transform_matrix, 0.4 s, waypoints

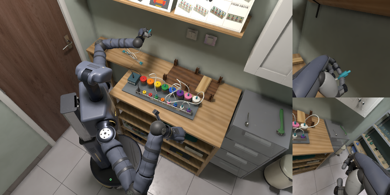R 423 -325 1228, 0 0 -100, 100 0 0, 15, tips 17 26 106, 17 68 108, 6 43 74, -10 40 66, -21 39 59. L 520 584 1243, 82 37 -44, 32 -93 -17, 2, tips 19 -34 106, 18 -57 108, 7 -45 63, -10 -44 55, -22 -42 50. Base. Camera 194 -706 2204, 12 57 -81, 97 -24 -3
right matrix: -0.002 1.000 -0.003 0.423 1.000 0.002 0.002 -0.325 0.002 -0.003 -1.000 1.228; gripper: 0.015; thumb: 0.017 0.026 0.106; index: 0.017 0.068 0.108; middle: 0.006 0.043 0.074; ring: -0.010 0.040 0.066; little: -0.021 0.039 0.059
left matrix: 0.470 0.323 0.821 0.520 0.002 -0.931 0.365 0.584 0.883 -0.170 -0.438 1.243; gripper: 0.002; thumb: 0.019 -0.034 0.106; index: 0.018 -0.057 0.108; middle: 0.007 -0.045 0.063; ring: -0.010 -0.044 0.055; little: -0.022 -0.042 0.050
base: 0.000 0.000 0.000

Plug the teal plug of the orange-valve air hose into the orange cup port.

left matrix: 0.499 0.271 0.823 0.560 -0.043 -0.941 0.336 0.549 0.866 -0.203 -0.458 1.243; gripper: 0.000; thumb: 0.020 -0.041 0.103; index: 0.021 -0.049 0.103
